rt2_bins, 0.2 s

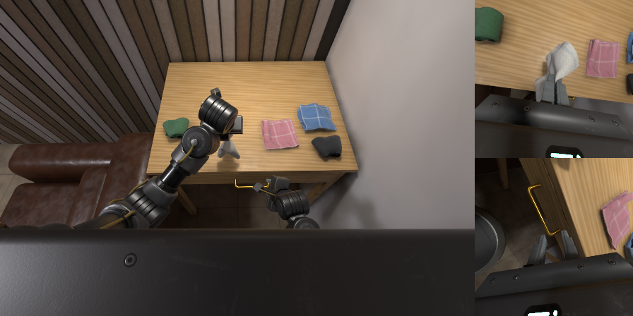R 387 -116 837, 56 17 -81, 83 -18 53, 30. L 525 35 996, 41 -5 -91, -3 -100 4, 2. Base. Head 0 62. Camera 114 0 1577, 47 0 -88, 0 -100 0

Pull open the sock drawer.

0 128 140 110 119 125 137 186 128 128 128 128 128 128 255 128 128 128 128 128
